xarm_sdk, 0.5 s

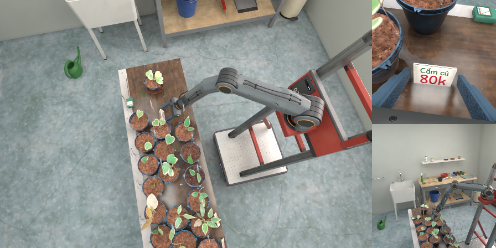R 718 -343 34, 66 -4 -75, -6 -100 0, 94. Camera 670 248 1543, -6 -30 -95, -98 22 -1
arm.set_servo_cartesian([718.1, -343.0, 34.1, 179.7, -41.5, -3.4])
arm.set_gripper_position(626)

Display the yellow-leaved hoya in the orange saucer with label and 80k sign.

arm.set_servo_cartesian([722.9, -344.2, 27.9, 179.6, -41.8, -3.2])
